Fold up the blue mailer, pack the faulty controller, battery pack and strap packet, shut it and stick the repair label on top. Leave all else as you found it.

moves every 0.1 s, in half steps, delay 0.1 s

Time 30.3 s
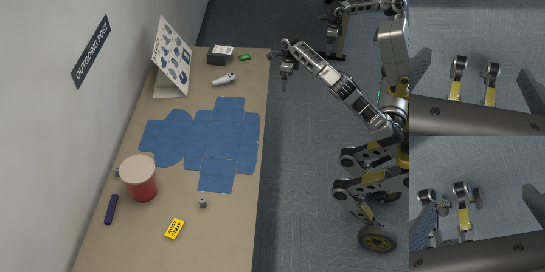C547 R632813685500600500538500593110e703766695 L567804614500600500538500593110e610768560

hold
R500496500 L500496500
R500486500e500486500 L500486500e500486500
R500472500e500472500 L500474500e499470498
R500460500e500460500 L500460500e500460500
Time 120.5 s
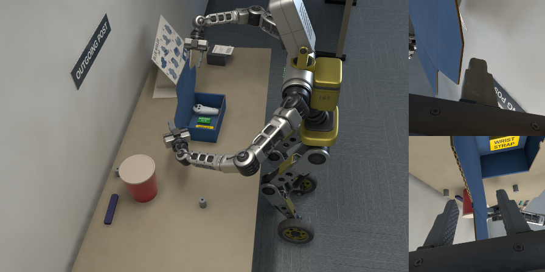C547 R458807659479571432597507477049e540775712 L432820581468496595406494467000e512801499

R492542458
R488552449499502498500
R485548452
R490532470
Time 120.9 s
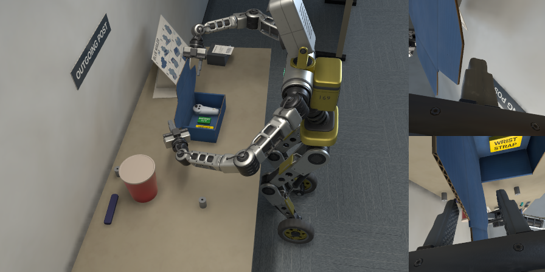C547 R456817648479570432597505476049e536779709 L432821581468496595406494467000e512801499

hold
hold
R501498502500500500460
R500500500500500500460
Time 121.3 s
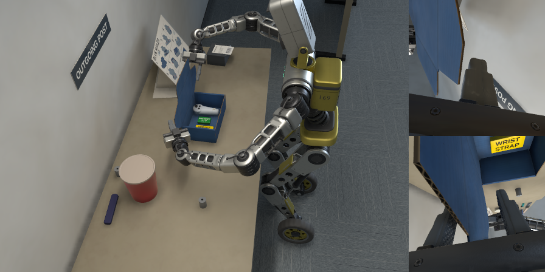C547 R456817648479570432597505476044e536780708 L432820581468496595406494467000e512801499

R500500500500500500460
R502500499500500500487
L503500501
R500500500 L512500504499502498500
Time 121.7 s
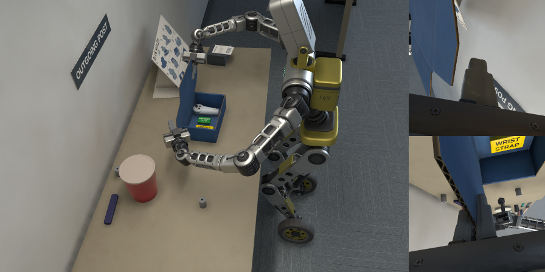C547 R456817648479570432597506476002e536780708 L432821581468497595406494467000e512801499

L526500505
L539500502499506498500
L545502499500508500500
L546502503500512500500
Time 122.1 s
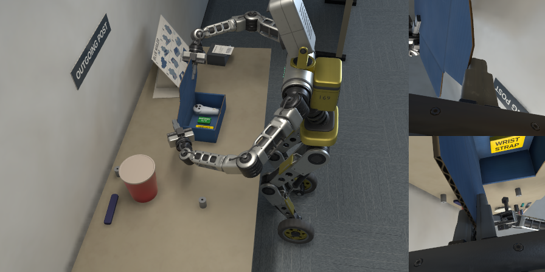C547 R456817648479570432597506476002e536780708 L440821581472497596404495472000e516801496

L545502510500516500510
L538502515498520501508
L526502517498522501512
L518500523498526501500
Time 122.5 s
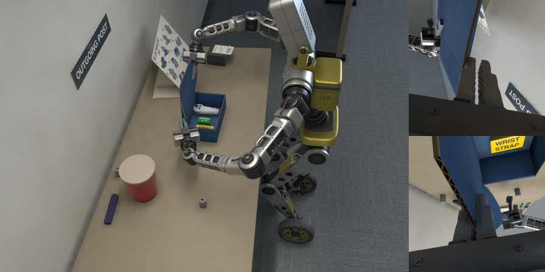C547 R456817648480570432597505477002e536780708 L447821583485498599401495485022e516800495

L514500531497530499516e464496534
L510500537499530498500e459496542
L507500540500528500513
L504500543498528501500
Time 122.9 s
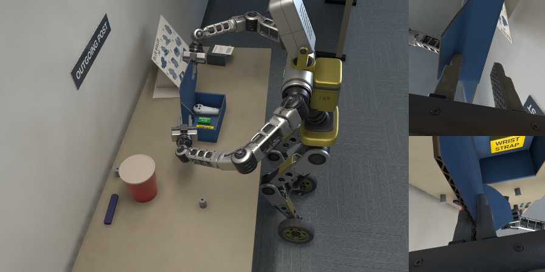C547 R456817648480570432597505477002e536780708 L449821590504499600400495504051e508800503

L504500542498528501506
L505500539498524501500
L508500536498520501500
L507500538
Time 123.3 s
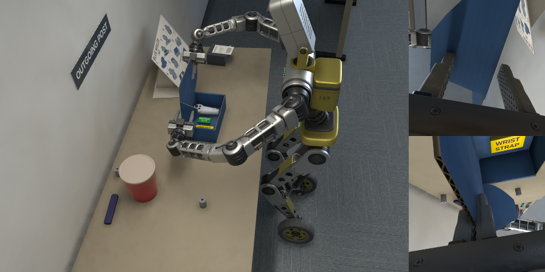C547 R456817648479570432597505476002e536780708 L450821597522500597403495522057e501801515

L504500542500504500492
L501498540
L497498540500498500487
L493498537
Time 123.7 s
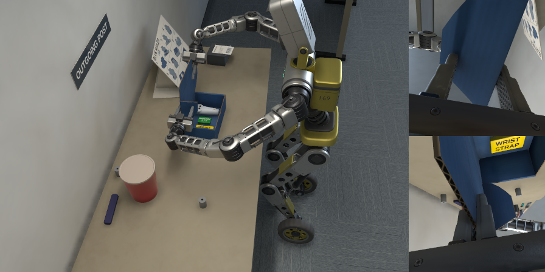C547 R456817648480571432597505476002e536780708 L450821605524500597403495524038e498801519

L490500534500500500484
L488498524
L492498518
L492498507
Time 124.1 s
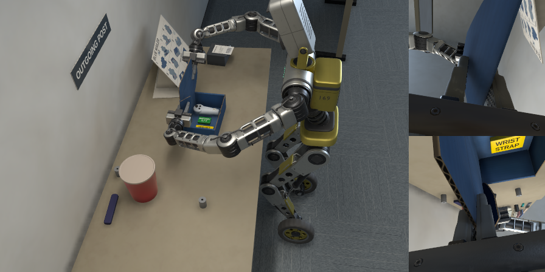C547 R456817648479571432597505476002e536780708 L448821611524500597403495524022e496802525

hold
L498500501
L498500501500498500478
hold
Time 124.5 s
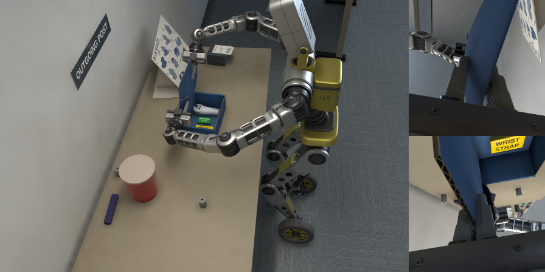C547 R456817648479571432597505476002e536780708 L448821611524500597403495524014e496802525

L497500499
hold
hold
hold
R500500500500500500516
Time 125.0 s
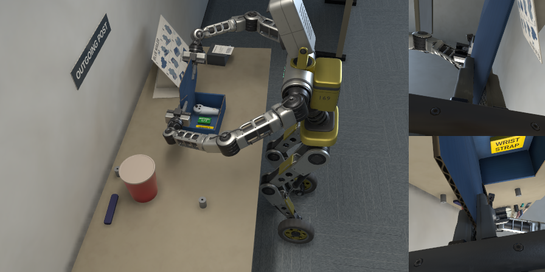C547 R456817648479571432597505476002e536780708 L448821611525500597403495525009e496802526

hold
hold
hold
R505482517
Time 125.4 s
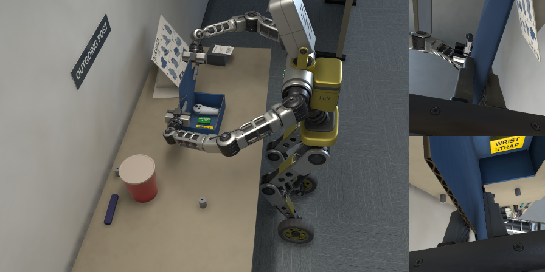C547 R456817648480571432597505476018e536780708 L448821611524500597403495524009e496802525

R515450548501500502500
R517434571496504506500
R514444572485510510500e547490542
R501474566469520519500
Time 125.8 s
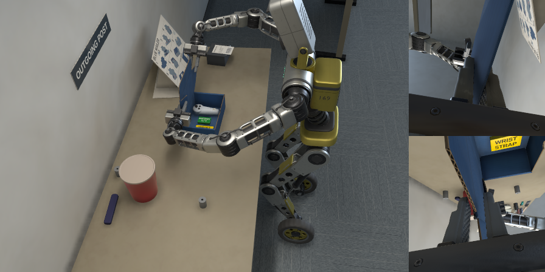C547 R459806660474567430596508473018e543777714 L448821611524500597403495524009e496802525

R487500559451530528500
R479520556440538533482
R478526554437542536500
R486542540442540534500
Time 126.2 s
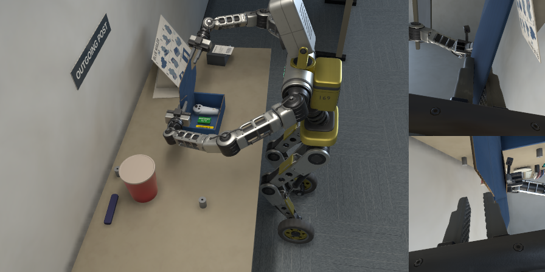C547 R456808671448533421585512449000e558794723 L448821611524500597403495524009e496802525

R493566516451532528500e546608490
R508572493462524519500e536596481
R535548475480510510500e542558492
R554516468493496505500e539518506
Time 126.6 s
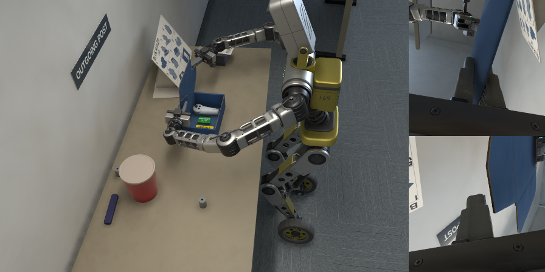C547 R458821672429497429571506429000e567812721 L448821611524500597403495524009e496802525

R549504467501488502500e527500509
R536504466502482499510
R522502470502478499508
R512502471502476499513
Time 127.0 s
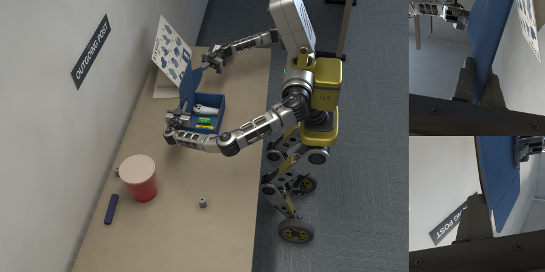C547 R466821667437497422578507437006e570811723 L448821611524500597403495524009e496802525

R503502469502472499500
R495502465502470499517
R489500461502470499500
R487500462504472499512
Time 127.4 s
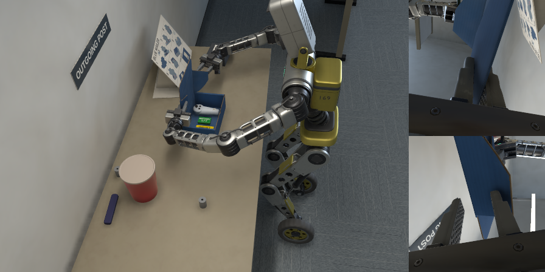C547 R466821661452498412588507452038e561811719 L448821611524500597403495524009e496802525

R484500461504472499500
R491502461504474505505 L504502500502500506500
R503506458507478517500 L514504499506500521500
R515510462509484529500 L525506497509500533500
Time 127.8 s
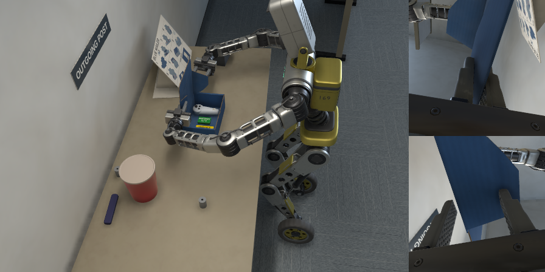C547 R464822653471499404595510471055e550812713 L448821611524500597403492524009e497802524

R524514473511490532500 L529508497510500537500
R527514476509494533500 L532510500510502537500
R528516478509496533500 L532512504510500535500e513508478
R526518479510498535500 L532514504510500535500e512508480
